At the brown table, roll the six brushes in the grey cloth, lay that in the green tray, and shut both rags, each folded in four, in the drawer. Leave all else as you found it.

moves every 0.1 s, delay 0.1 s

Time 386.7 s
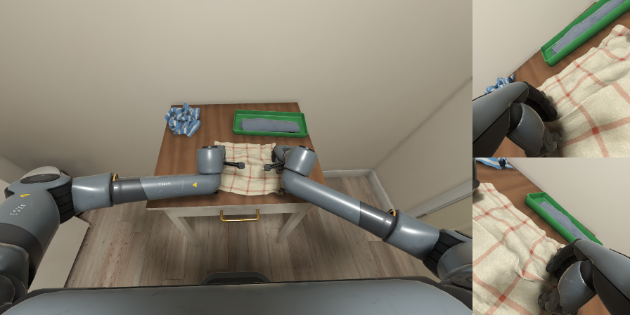C553 R539656355499600502497498600038t517522623i526577625m506577624r485577621e604599266 L485656356500600502503502400023t518467621i526431623m506426623r485426621e407587290 E498554

Rt500489501 Lt499505502i500500501
Rt500491500 L500504499t499505502m500502501r500504500
R501505499t500492500 Lr500503500
Rt500499500i500499500m500498500r500499500 Lt499505501
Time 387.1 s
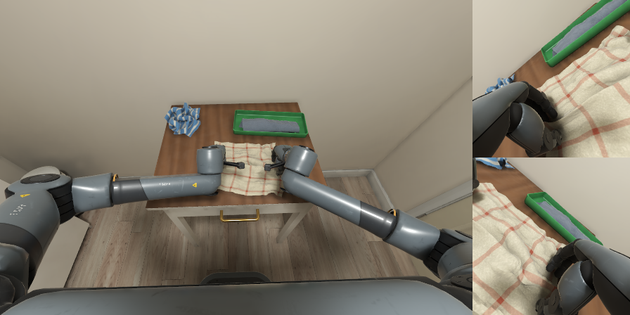C553 R539656355499600502497498600047t517514624i526578625m506578624r485578621e604599266 L485656356500600502503502400021t518468622i525432624m506429624r486433621e407587290 E498554

Rt500507500i500497500r501494500 Lt499507501i500498500m500499500r500499500
R501504499t501517498i499492499m500496499 Lt499511502i500495501m500496501r499493500
Rt502525496i499488498m500495499 L500504499t499513502i501493501m500494501r499489500
Rt502519497m500495499r500497500 Lt499513501i501493500m500494500
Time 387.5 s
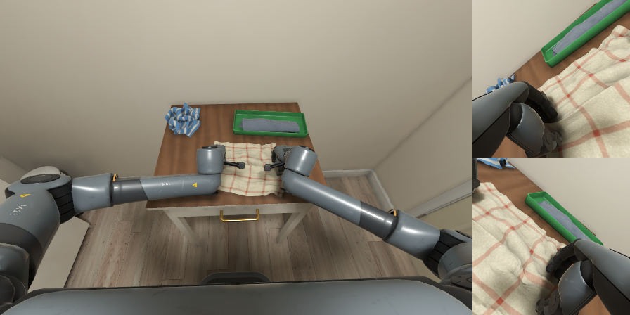C553 R539656355499600502497498600045t517514623i526576625m506577624r485575621e604598266 L485656356500600502503502400023t517470622i526431624m506429624r486434621e407587290 E498554

Rt500507499m500495500r500495500 Lt500513501
R500503500t499498501i500499500r501494500 Lt500512501i500498500m500497500
R500504500t499495502i500500501m500497501r501494500 L499504498t500511501m500499500
Rt499494502i500501501 L499504498m500501500
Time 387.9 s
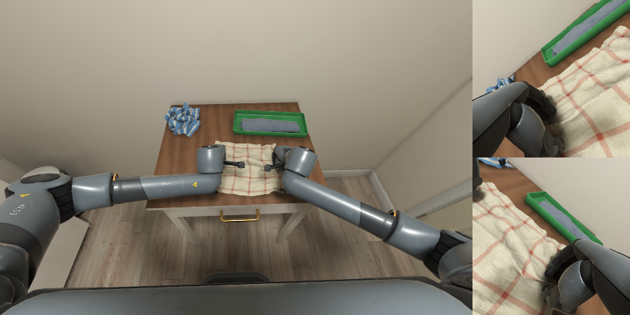C553 R539656355500600503497497600017t518534621i525565623m506570623r486568621e604599265 L486655356500600502503502400040t517480623i526423624m506423624r485424621e407587290 E498554

Rr500497500 Lt500507500m500501500
R500505499 Lt500501500i500502500m500502500r500502500
Rt500494502i500502501m500501501r500501500 Lt501492500i500504500r500505500
Rt499490502i501506501m500504501r499507500 Lt501480497i499510498m500504499
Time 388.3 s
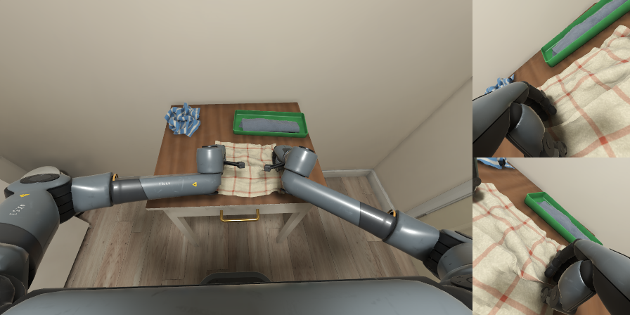C553 R539656355500600503497497600018t517533622i525566624m506568624r486563621e604599265 L485655356500600501503501400044t517485623i526424625m506424624r485425621e406587290 E498554

Rt499487502i501508501m500506501r499511500 L499503500t503470493i499514497m500507498r500503500
Rt499487501i501507500m500506500 Lt502478495m500507499r500504500
R501505499t500487501i501506500m500505500 L500502501t500494499i500504500m500505500r500506500
Rt500487501i500503500 L501502500t499505503r501506500
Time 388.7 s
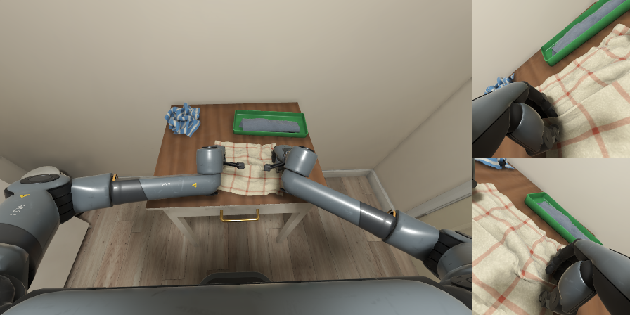C553 R539656355499600503497497600031t517526622i526574625m506574624r485574621e604599265 L485656356500600502503502400007t519459618i525438622m506431623r485430621e406587289 E498554

Rt500488501i500501500m500502500 L501503499t499508503i500498501m500502501r500505500
R501504499t500490501i500499500 Lt499507502i500498501r500504500
Rt500492501m500499500 L500504500t499505502r500503500
Rt500498501i500498500m500498500r500498500 Lt500505502i500498501
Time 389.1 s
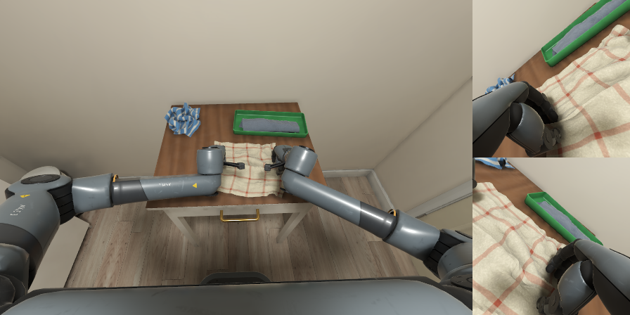C553 R539656355499600502497498600041t517518623i526575625m506576624r485575621e604599266 L485656356500600502503502400013t518465621i525437623m506433623r486436621e407587290 E498554

R501505499t500505500i500498500m500499500r500496500 Lt500506502i500496501m500499501r500499500
Rt501518497i499491498m500496499 L500504499t500510502i501494501m500496501r499493500
Rt502529493i499485497m500493498r500497500 Lt499513502i501491501m500494501r499490500
Rt502526493i499487497m500492498r500497500 L500504500t499513502m500494501r499492500
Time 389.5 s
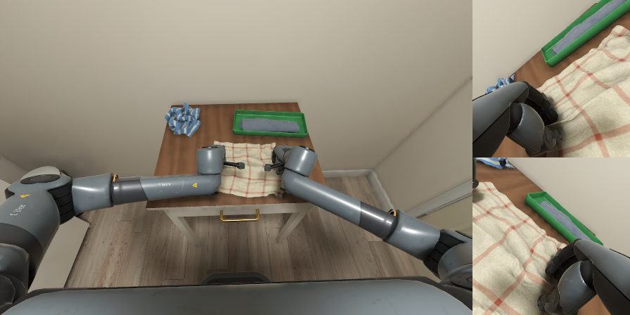C553 R539656355499600502497498600028t517526622i526568624m506573624r485571621e604599266 L485656356500600502503502400019t518468622i525433624m506432624r486433621e407587290 E498554

R500503501t501511497i500494499r500495500 Lt499513502i501494501m500495501
Rt499479506i501513503m500505503r500503500 Lt499513501m500496500
Rt498473506i502517503m500508503 L499504498t500513501i500499500
R500500500t499480504i502517503m500509503 L500500500500500500500t500511501
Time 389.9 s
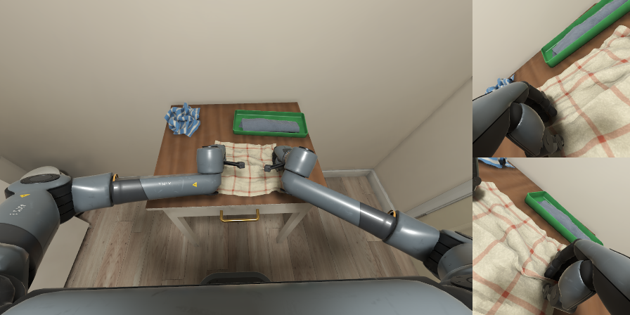C553 R539656355500600503497497600018t518534622i525566624m506569624r485570621e604599265 L485655356500600502503502400034t517477623i526426625m506426625r485427621e407587290 E498554

Rt499487502i501507501r500502500 Lt500509501i500501500m500501500
Rt500491501i500498500m500503501 Lt500505500m500502500
Ri500495499 Lt500501500
R501504499t500494500m500501500 L500501500t500499500
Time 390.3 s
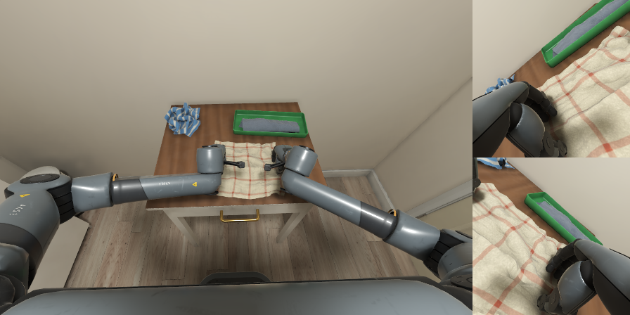C553 R539655355499600502497498600039t517520624i526576625m506576625r485573621e604599265 L485655356500600502503502400042t517486624i526427625m506427624r485427621e407587289 E498554

Rm500499500 Lt500501500i500501500
L500502501t501490499i500506499m500502500r501506500
Rt500498500 L500503501t501481497i499510498m500505499
Rt500499500m500498499 Lt502477496i499511498m500506499
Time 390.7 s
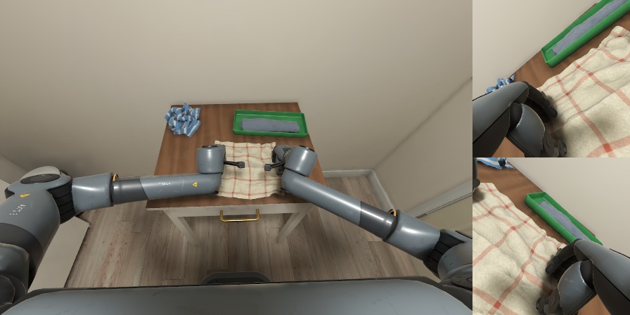C553 R539655355500600502497498600040t517517623i526573624m506575625r485573621e604599265 L486655356500600502503502400035t517482624i526431624m506428624r485431621e407587290 E498554

L500503500t501482496i499509498m500506499r500504500
R500505500t499500500 Lt500493499m500505500r500505500
Rt499501501m500499500 L500502500t500502501i500501500r500506500
R501504499t500502501 L500503500t499506502i500499501r500505500
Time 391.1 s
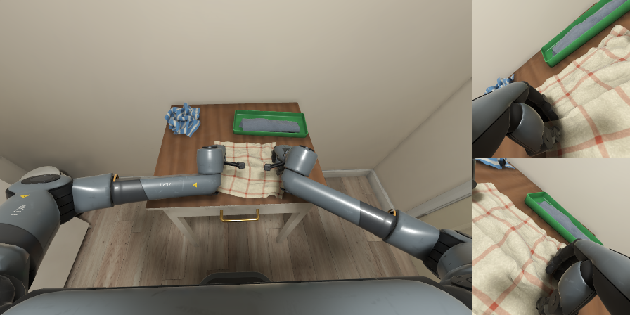C553 R539656355499600502497498600039t516517623i526573624m506573624r485573621e604599266 L486656356500600502503502400007t518462620i525441622m506436623r486437621e407587290 E498554

Lt499506502i500498502m500501501r500504500
Rt500502500 Lt499506502
L500504500r500502500
Rt500502500 Lm500501501r500502500
L500504500
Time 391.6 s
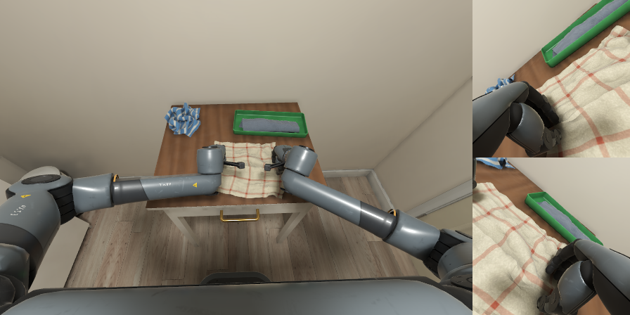C553 R539655355499600502497498600037t516519624i526573624m506573625r485573621e604599266 L486656356500600503503503400011t517467622i525441624m506437624r486442621e407588290 E498554

Rt500502500 Lr500502500
R501504501 L500504500t500504501
Rt501503500
hold
hold
L500503500
Rt501504499
L500504500
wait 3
L500503500
hold
R501504501 L500504500
Rt500501501
hold
Rt500500501 L500503500
hold
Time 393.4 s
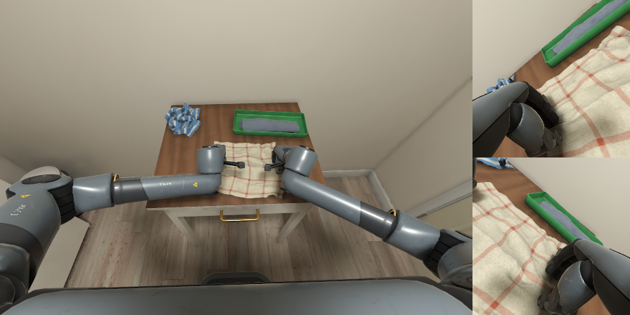C553 R539655355499600502497498600034t517522624i526573624m506573625r485573621e604599266 L486656356500600502503502400013t517469622i525440624m506438624r487444621e407588290 E498554

L500504500
R501504500
hold
Rt500503499i500497500m500496500r500496500 Lt500503501r500499500
Rt500509498m500498499r500495500 Lt500504501i500497501m500497500r500495500
Rt501519495i499492498m500496498 L500503500t500506501i501493501m500494500r499491500
Rt502525492i499488497m500494498r500497500 Lt500507501i501492500m500493500r499492499
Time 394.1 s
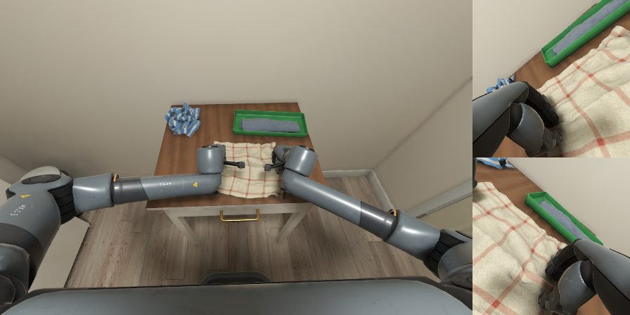C553 R539656355500600502497498600027t517527623i526570624m506570624r485569621e604599266 L486655356500600502503502400014t517469623i525439624m506437624r486441621e407588290 E498554

R500503501t502517495i499491498m500495499r500498500 Lt500507501i501492500r499491500
Rt501505499i500497500m500497500r500497500 Lt500507501i501494500
R500503500t499495503i500501501m500499501r500496500 Lt500507501i500498500
Rt499492503i500503501 Lt500508501r500499500
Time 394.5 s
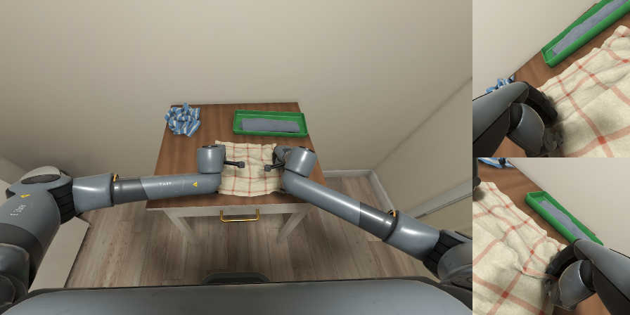C553 R539656355500600502497498600001t518545618i525561622m506565622r486566621e604599265 L486655356500600502503502400025t517472623i526430624m506431624r485431621e407587289 E498554

R500504500t499492503r500497500 Li500501500
Rt500494503i500504502r500498500 Lt499507501
Rt500495502m500501501 Li500499500r500501500
Rt500494502i500503501r500499500 Lt500498500i500501500m500501500r500505500
Rm500501501r500499500 Lt501492499i500504500m500502500
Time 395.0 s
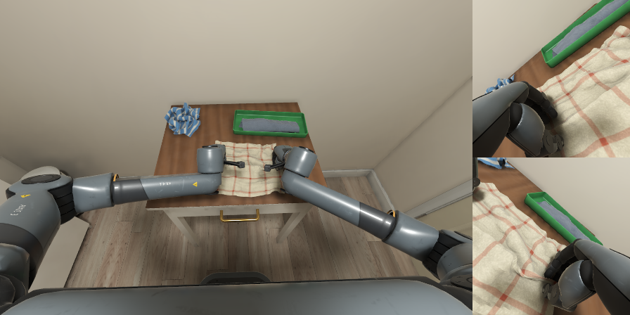C553 R539656355499600503497497600008t518539621i525563624m506564623r486562621e604599265 L486655356500600502503502400028t517476623i526431624m506431624r485431621e407587290 E498554

Ri500503501 Lt501487497i500506499m500503499
Rt499494502 Lt501490498m500503499r500502500
Lt500497500m500502500r500502500
Lt500502501i500499500
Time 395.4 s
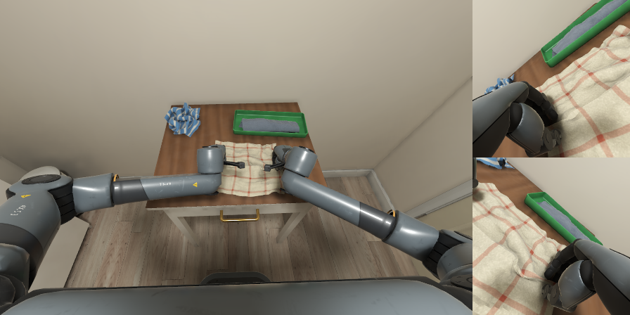C553 R539656355499600503497497600010t518537622i525564624m506564623r486561621e604599265 L486656356500600502503502400014t518465621i525435624m506434623r486436621e407588290 E498554

Lt500504502i500499501r500502500
hold
Lr500502500
Lm500501500r500502500
Rm500501501r500499500 Lt499504501
R501505498t500494502r500501500 L500503499
R501504497t499493502r500503500 L500502498
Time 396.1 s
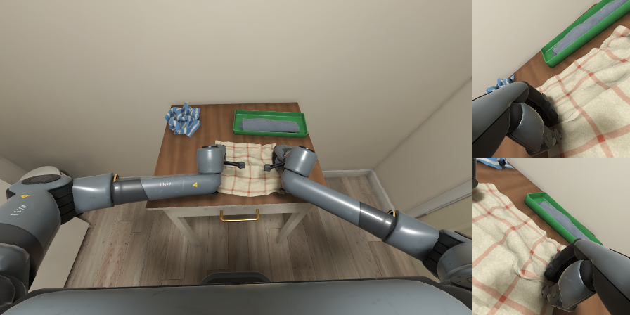C553 R539656355499600503497497600011t517536622i525564624m506564624r486561621e604599265 L486656356500600502503502400014t517466622i525435624m506435624r486440621e407588290 E498554

R501504497t499489501i500504500m500504500r499507500 L500502497t499505501i500499500m500499500r500499500
R501505496t499493501i500500501m500501500r500504500 Lt500505501r500497500
R501505496t500487501i500505500m500506500r499507500 L500502497t500511501i501494500m500494500r499490500
R501504496t500490502i500501500m500502501r500502500 L500502497t500506501i500498501m500498501r499494500
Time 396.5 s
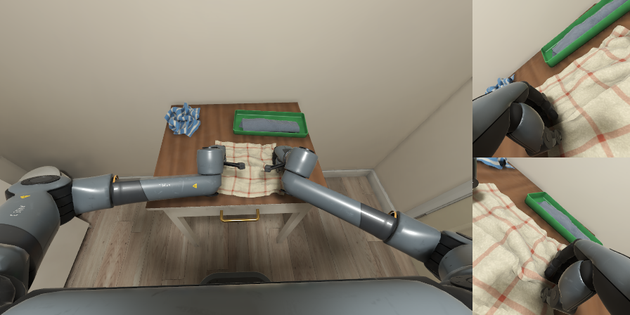C553 R539656354499600503497497600019t517532622i525567625m506567624r486566621e604599265 L486655355500600502503502400017t517468623i525434624m506434624r486438621e407588289 E498554

R500505496t500484501i501506499m500506500r499506500 L500503497t500511501i500495501m500494501r499492500
R500505497t500488501i500501500m500501500r500501500 L500503497t499508501i500499500m500499500r500498500
R501505496t500483500i501505500m500506500r500505500 L500503497t499514501i501494500m500493500r499494500
R501505496t500488501i500501500m500501500r500502500 L500503497t499509501i500497500m500498500r500499500
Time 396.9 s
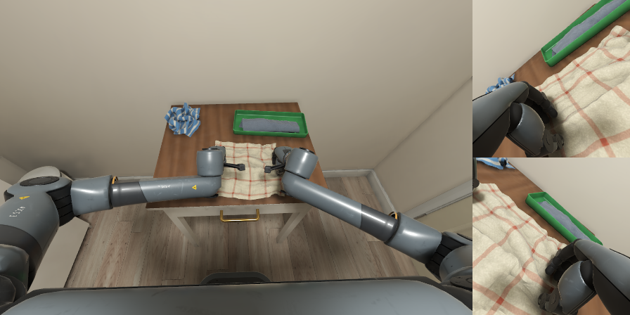C553 R539656353499600503497497600033t517522623i526571625m506572624r485571621e604599264 L486655354500600502503502400029t517475623i526429625m506429625r485430621e406588289 E498554

R501500497t500489501i500502500m500502500r500502500 L500498498t500513500i500496500m500496500r500496500
R501493498t500494501i500499500m500499500r500499500 L499491499t500506500i500502500m500501500r500501500
R500488496501497500500t500503500r500496500 L500486497501503500500t501494500i500503500r501506500
R498486492501492500500t501521497i499492499m500496499r500495500 L500486492501508500500t501482498i499507499m500504499
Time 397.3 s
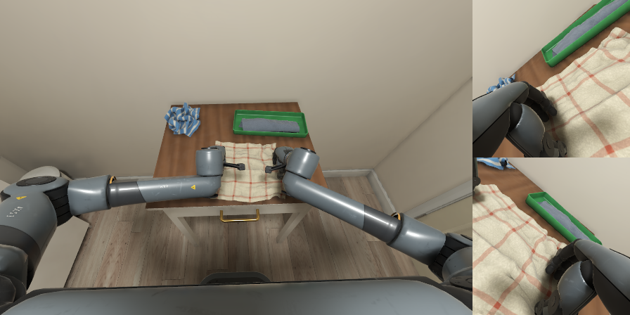C553 R539654352499600502496498600045t517511624i526573624m506573624r485573621e605598263 L485653353500600502502502400042t517485623i526427625m506426625r485427621e405587288 E498554

R498489487500488500500t500503500i500500501m500499500r500499500 L500489487500512500500t500496500i500501500m500502500r500499500
R498492485500486500500t500502500i500501500m500499500r500502500 L500492485500514500500t500501500
R497495484500484500500t499498501 L500495484501516500500e484487494
R497496483500484500500r500501500 L500496484500516500500
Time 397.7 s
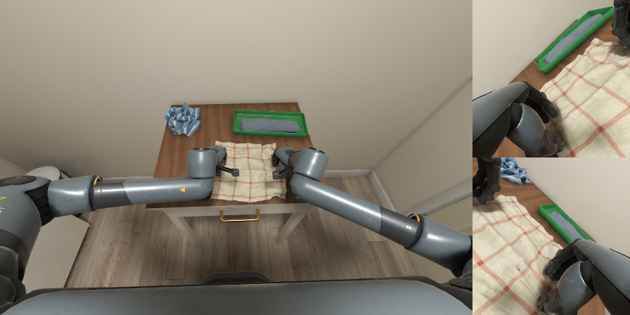C553 R538649346499600503478497598034t517520623i526571625m506571624r485571621e610593261 L486649347500600503484503401031t517477623i526429625m506429625r485428621e400584286 E498554

R497495483500484500500 L500495484500516499500
R497495483500484500500t500501500 L499495483500516499500
R497495484500485501500 L499496483500515500500
R497495484500485501500 L500496484500515500500
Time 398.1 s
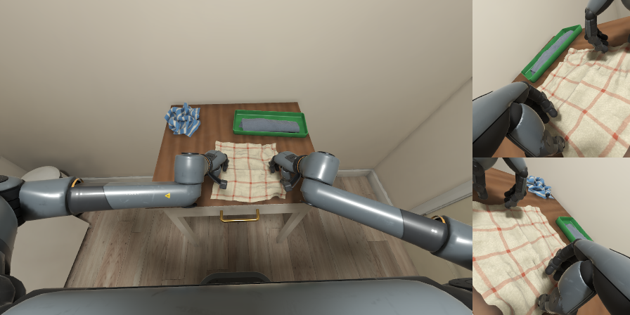C553 R537648340499600503458497591033t517522624i526571624m506571624r485572621e616586259 L485647341502600503463503407032t517478623i526429625m506429625r485428621e393578283 E498554

R497495484500484500500e511476502 L500495484500516500500
R497495484500484500500 L500495484500516500500
R498496486500486500500 L500496486500514500500
R498497488500489500500 L500497488500511499500
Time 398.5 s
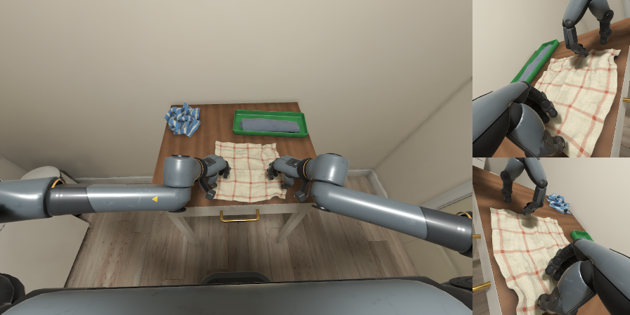C553 R536645332498600503435497576033t517522624i526571624m506571624r485572621e621576259 L485645333502600503440504420032t517478623i526429625m506429625r485428621e389572281 E498554

R498497492500492500500 L500498491500508499500
R499499494499495500500 L500499495500505500500e498492501
R500500497 L500499498
R500500499500499501500 L500500499500501500500
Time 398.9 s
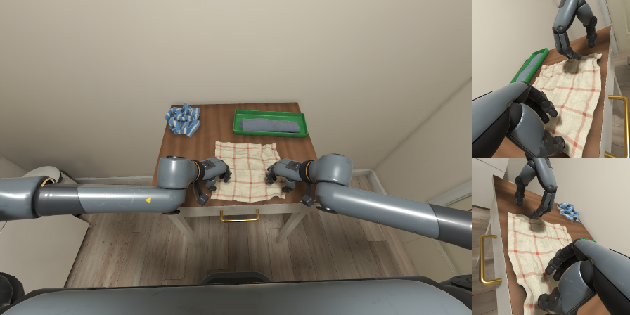C553 R535644328498600502428497569033t517522624i526571624m506571624r485572621e623571259 L485644330503600503432504427032t517478623i526429625m506429625r485428621e387569280 E498554

hold
hold
R500502500500501499500 L500502500
R500505500 L500505500500501500500
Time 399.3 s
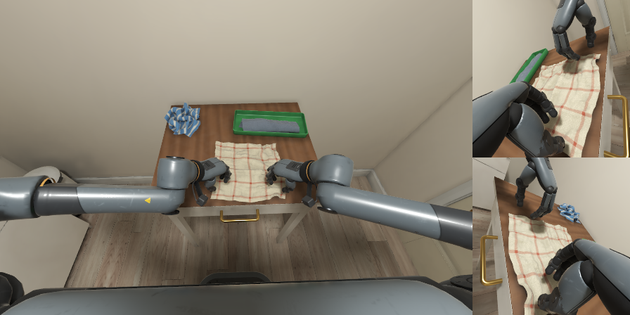C553 R535645328497600502427496569033t517522624i526571624m506571624r485572621e623571259 L485644329503600503431504427032t517478623i526429625m506429625r485428621e386568280 E498554

R501509500500502500500 L500509499500502500500
R501512499500503500500 L500513499500503500500
R500513499501504500500 L500514498500503500500
R500513499501504500500 L500514498500504500500
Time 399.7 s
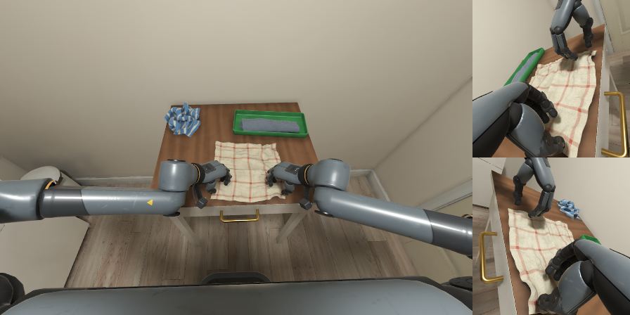C553 R536649328498600502430497571033t517522624i526571624m506571624r485572621e622574258 L485649329503600503429504430032t517478623i526429625m506429625r485428621e387570280 E498554

R501512500500503500500 L500513498
R500509500500502500500 L500510499500502500500
R500507500500502500500 L500507499500502500500
R500504500 L500504499
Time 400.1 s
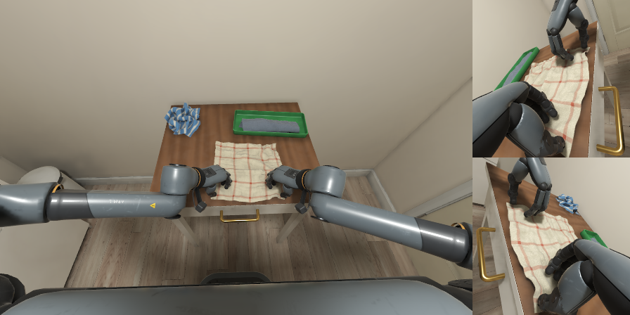C553 R536654328498600503433496574033t517522624i526571624m506571624r485572621e620579256 L485654328503600503426504433032t517478623i526429625m506429625r485428621e388573279 E498554

hold
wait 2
R500501500 L500501500
R500502500 L500502500
R500503500 L500503500
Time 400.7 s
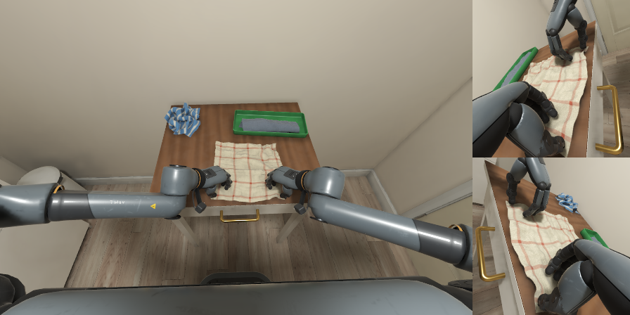C553 R536654328498600503433496575033t517522624i526571624m506571624r485572621e620580255 L485654328503600503426504433032t517478623i526429625m506429625r485428621e388573279 E498554

R500504500 L500503500
R500504500 L501503500
R500504500 L500503500
hold
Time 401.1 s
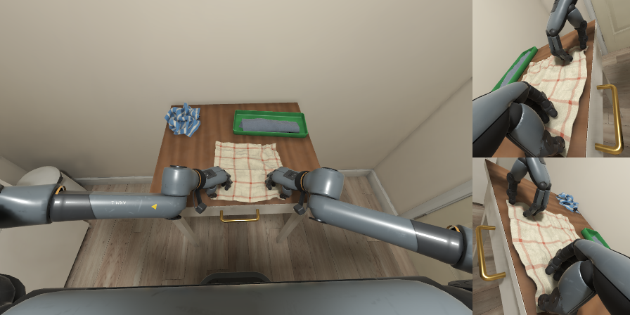C553 R536656328498600503433496574033t516522624i526571624m506571624r485572621e620581255 L486655328503600503426504433033t517478623i526429625m506429625r485428621e388574280 E498554

hold
Rt501500500 Lt500500501
L500504500
hold
Lt501500500
